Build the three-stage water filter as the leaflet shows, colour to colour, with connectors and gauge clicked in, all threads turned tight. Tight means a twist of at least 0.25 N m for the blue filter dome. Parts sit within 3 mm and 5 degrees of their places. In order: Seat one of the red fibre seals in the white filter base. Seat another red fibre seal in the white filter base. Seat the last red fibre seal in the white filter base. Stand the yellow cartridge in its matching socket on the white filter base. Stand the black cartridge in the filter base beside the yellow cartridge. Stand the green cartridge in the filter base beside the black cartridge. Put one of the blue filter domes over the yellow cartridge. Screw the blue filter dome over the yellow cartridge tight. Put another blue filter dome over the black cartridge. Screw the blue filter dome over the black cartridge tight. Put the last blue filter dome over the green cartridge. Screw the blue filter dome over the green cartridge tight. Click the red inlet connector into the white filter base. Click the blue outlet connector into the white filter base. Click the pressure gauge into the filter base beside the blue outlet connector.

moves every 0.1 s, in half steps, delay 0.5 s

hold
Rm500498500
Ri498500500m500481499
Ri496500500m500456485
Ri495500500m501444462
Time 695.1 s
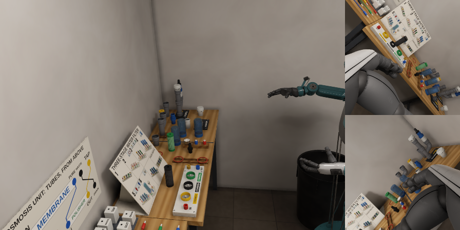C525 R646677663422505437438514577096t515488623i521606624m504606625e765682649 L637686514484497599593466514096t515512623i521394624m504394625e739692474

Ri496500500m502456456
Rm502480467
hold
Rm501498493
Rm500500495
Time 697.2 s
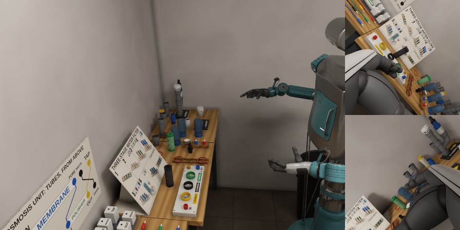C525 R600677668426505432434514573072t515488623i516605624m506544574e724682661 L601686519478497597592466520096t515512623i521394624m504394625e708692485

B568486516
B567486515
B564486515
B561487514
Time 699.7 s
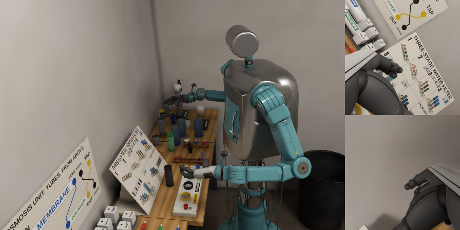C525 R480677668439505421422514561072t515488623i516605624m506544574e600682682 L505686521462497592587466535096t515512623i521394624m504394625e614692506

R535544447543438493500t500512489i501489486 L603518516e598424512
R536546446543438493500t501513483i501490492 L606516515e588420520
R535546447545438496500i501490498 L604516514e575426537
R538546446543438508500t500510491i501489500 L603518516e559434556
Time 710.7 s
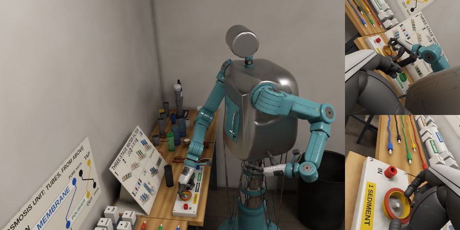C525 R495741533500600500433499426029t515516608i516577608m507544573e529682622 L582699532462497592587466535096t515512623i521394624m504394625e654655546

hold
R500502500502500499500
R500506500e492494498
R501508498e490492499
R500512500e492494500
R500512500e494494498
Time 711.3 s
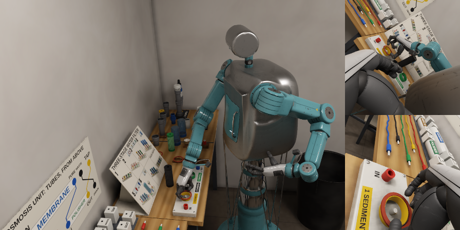C525 R494741532500600500433499426029t516516607i516578608m507544574e528681620 L582699532462497592587466535096t515512623i521394624m504394625e654655546

R500514500e496494499
R500518500e497494497
R501520502e497496497
R499524502e499496498
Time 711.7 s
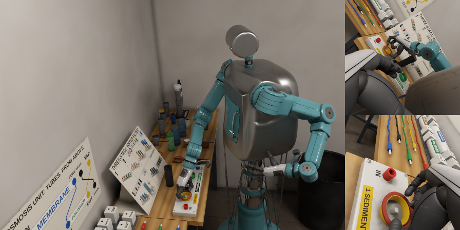C525 R494743532500600501433501426029t516516607i516578608m507544574e526679619 L582699532462497592587466535096t515512623i521394624m504394625e654655546

R499524504e499496496
R499524504i499501501e499496496
R499526504e499498496
hold
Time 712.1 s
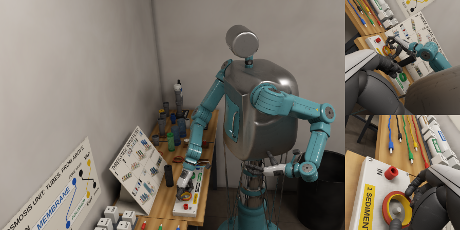C525 R494744531500600500433500426029t516516607i516577607m507544574e525678619 L582699533462497592587466535096t515512623i521394624m504394625e654655546

hold
R497514503
Rt499500500
R497510503i499502501
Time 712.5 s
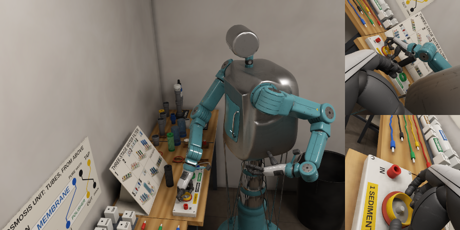C525 R495746531500600500433500426029t516516607i516577607m507544574e524677618 L582699533462497592587466535096t515512623i521394624m504394625e654655546

R497490503
R496466505
R497444510t500500499
R501442519498500501500i500499499
R500458537490510508500
R501478556482520512500
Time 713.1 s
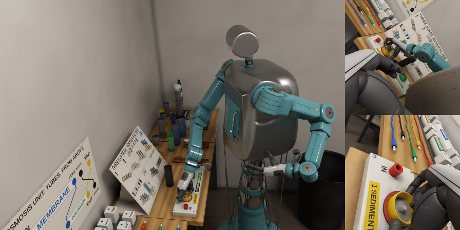C525 R495747531500600501433501426030t516516607i516578607m507544574e523677618 L582699533462497592587466535096t515512623i521394624m504394625e654655546

R503490580475528516500e526540602
R504494599471532521500t500499500e543542615
R506494607469534523500e561540618
R505494609467536522500e573536613
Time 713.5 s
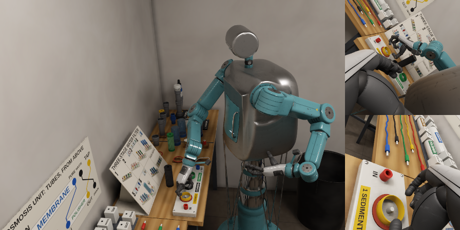C525 R494736534499600499432498426030t516516607i516579608m507544574e520677627 L582699532462497592587466535096t515512623i521394624m504394625e654655546

R505496611467536522500e579526605
R505500611472534519500
R504504607483534508500
R502506604496536493500
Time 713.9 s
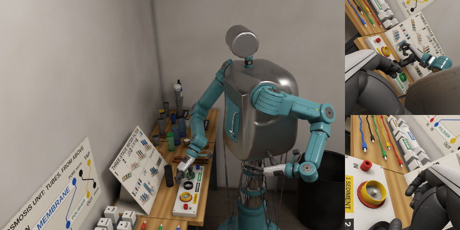C525 R494733551484597482420477444030t516516607i516578607m507544574e528685650 L582699532462497592587466535096t515512623i521394624m504394625e654655546

R499508603508536477500e516486548
R497510603515534469500e499480541
R495512602518534465500e495478534
R495514600518534465500e496478530
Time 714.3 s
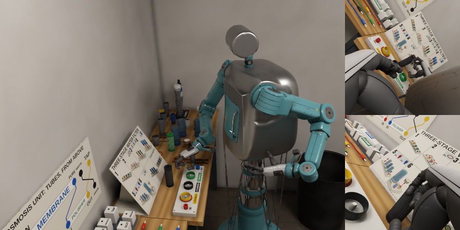C525 R494732574465588469414457472030t516516607i516578607m507544574e543688670 L582699533462497592587466535096t515512623i521394624m504394625e654655546

R496514598517534467500e495480528
R495514592517532469500e493482525
R495510571513524475500
R497506549509516482500
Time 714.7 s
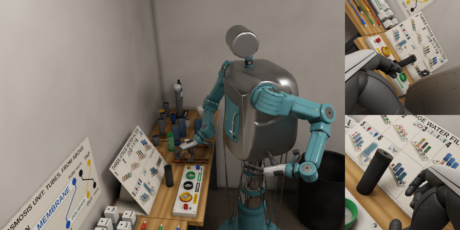C525 R494734596474595482404473494030t516516607i516578607m507544574e545685679 L582699532462497592587466535096t515512623i521394624m504394625e654655546

R499502525505508491500
hold
R498500499
hold
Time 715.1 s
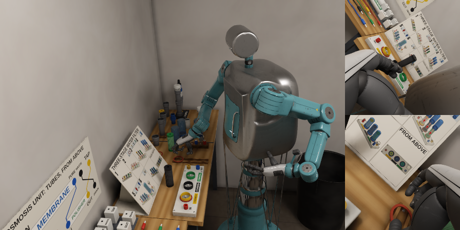C525 R494737617495600497401495515030t516516607i516578607m507544574e544680685 L582699533462497592587466535096t515512623i521394624m504394625e654655546

R500502500t500502499i500497500
R500510500t501508499i501492500
R500518500500502500500t501512499i501488500
R500522500t501512500i501488500
